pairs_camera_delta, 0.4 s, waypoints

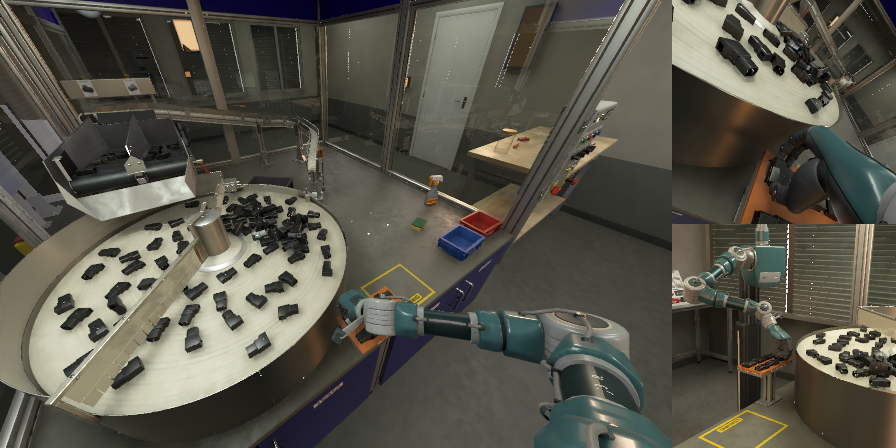R 42 288 692, 2 73 69, -49 -59 64, 29, tips 15 23 124, 24 68 125, 6 67 125, -10 43 56, -22 42 51. Base. Camera 1537, 0 -80 -60

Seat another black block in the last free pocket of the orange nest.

position x=+0 y=+4 z=+4 rotation rx=-7.2 ry=+0.0 rz=+0.7 grip=-14 thumb thumb_x=+1 thumb_y=+4 thumb_z=-1 index index_x=-1 index_y=-2 index_z=-1 middle middle_x=+0 middle_y=-2 middle_z=-1 ring ring_x=+0 ring_y=+0 ring_z=+0 little little_x=+0 little_y=+0 little_z=+0 | base forward=+0 left=+0 turn_left=+0.0
